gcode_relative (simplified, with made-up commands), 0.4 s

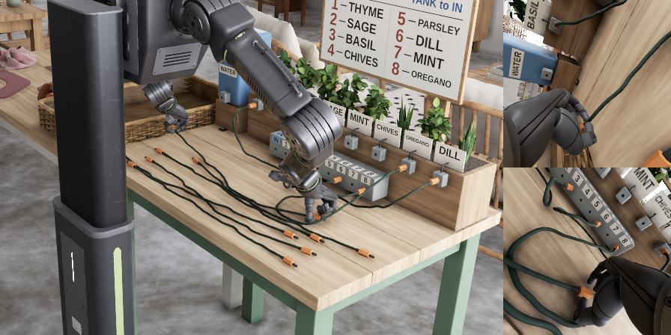R 372 -265 0, 1 -8 -100, 99 14 0, 15, tips 14 20 90, 14 58 92, 6 36 62, -9 35 55, -19 34 48. L 366 358 41, 0 41 -91, -100 1 0, 0, tips 15 -31 90, 16 -46 91, 6 -38 52, -9 -36 46, -18 -35 42. Base. Camera -813 -1364 826, 60 69 -39, 76 -64 4

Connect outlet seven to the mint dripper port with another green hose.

T1 G91 G1 X-0.7 Y0.8 Z17.8 A-0.5 B0.0 C0.0 S10.8
T1 M100 (thumb) -0.2 4.0 1.0
T1 M100 (index) 0.0 -3.6 0.1
T1 M100 (ring) 0.0 -0.6 1.0
T1 M100 (little) 0.7 -0.6 1.3
T2 G91 G1 X0.0 Y0.0 Z0.0 A0.0 B0.0 C0.0 S0.4
